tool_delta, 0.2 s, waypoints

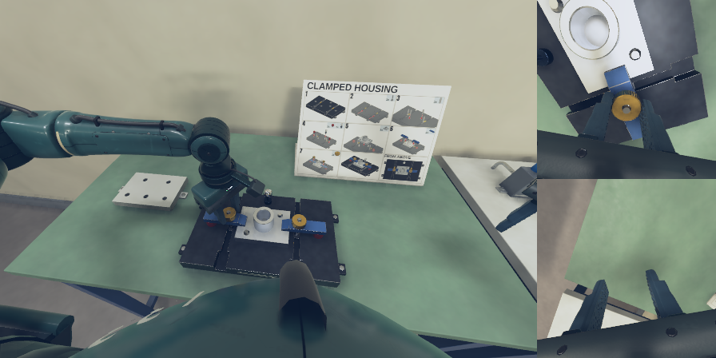R 427 303 160, -1 100 0, -53 -1 85, 48. L -96 404 279, 0 100 -1, -66 0 -75, 33. Base. Head 7 46. Camera 489, 0 72 70, 100 0 0

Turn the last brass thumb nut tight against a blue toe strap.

R501500500500501500500 L499500500500501554467 B500500500 E501500
